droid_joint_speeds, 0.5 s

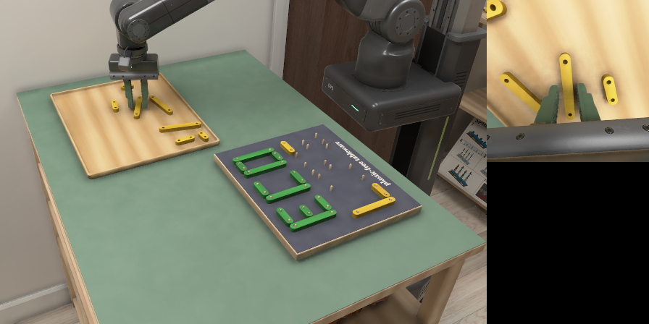R joints 1 63 51 0 66 -72, 729 -77 25, 0 0 -100, 95 -32 0, 24. Torso joints 470. Base. Camera 932 1029 654, -33 -74 -59, -92 39 3

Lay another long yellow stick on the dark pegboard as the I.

[0.00, 0.02, -0.01, 0.00, -0.01, 0.00, 1.00, 0.000, 0.000, 0.000, 0.000]
